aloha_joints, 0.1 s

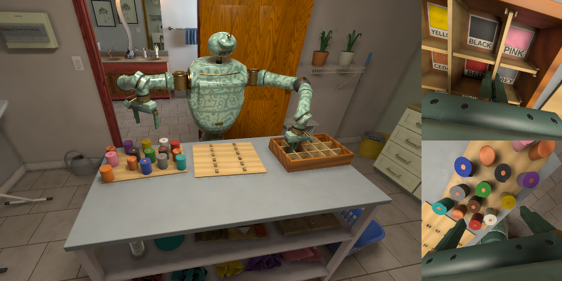R joints 98 89 -72 116 -131 133 -161, 371 -451 1032, -1 0 -100, -65 -76 1, 110. L joints 103 47 -110 86 119 -86 60, 550 306 868, 0 0 -100, -6 -100 0, 4. Torso joints 280. Base. Camera 1301 -377 1492, -82 23 -53, 25 97 2
[1.799, 0.820, -1.922, 1.496, 2.070, -1.504, 1.041, 0.04, 1.703, 1.559, -1.253, 2.023, -2.293, 2.315, -2.806, 1.00, 0.280, 0.000, 0.000, 0.000]

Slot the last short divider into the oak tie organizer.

[1.798, 0.819, -1.922, 1.494, 2.069, -1.502, 1.040, 0.00, 1.703, 1.558, -1.253, 2.023, -2.294, 2.316, -2.807, 1.00, 0.280, 0.000, 0.000, 0.000]
